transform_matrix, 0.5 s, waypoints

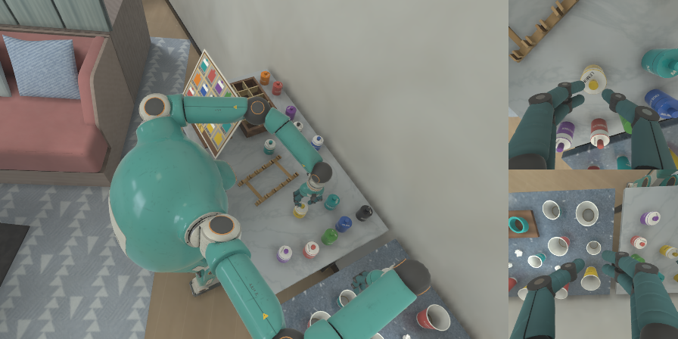R 334 -542 1108, -1 0 -100, 0 100 0, 25, tips 0 -21 145, 12 20 147, -12 20 147. L 444 -165 891, 1 1 -100, 88 -48 0, 25, tips 0 21 145, 12 -20 147, -12 -20 147. Base. Camera -72 -479 1970, 32 42 -85, 87 -48 9
right matrix: -1.000 -0.001 -0.013 0.334 -0.001 1.000 0.000 -0.542 0.013 0.000 -1.000 1.108; gripper: 0.025; thumb: 0.000 -0.021 0.145; index: 0.012 0.020 0.147; middle: -0.012 0.020 0.147
left matrix: 0.480 0.877 0.005 0.444 0.877 -0.480 0.011 -0.165 0.012 -0.001 -1.000 0.891; gripper: 0.025; thumb: 0.000 0.021 0.145; index: 0.012 -0.020 0.147; middle: -0.012 -0.020 0.147
base: 0.000 0.000 0.000

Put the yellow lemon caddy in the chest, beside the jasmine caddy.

right matrix: -1.000 0.000 0.001 0.334 0.000 1.000 -0.001 -0.542 -0.001 -0.001 -1.000 1.108; thumb: 0.000 -0.022 0.145; index: 0.012 0.021 0.147; middle: -0.012 0.021 0.147
left matrix: 0.478 0.878 0.006 0.446 0.878 -0.478 0.008 -0.167 0.010 0.001 -1.000 0.875; gripper: 0.024; thumb: 0.000 0.022 0.146
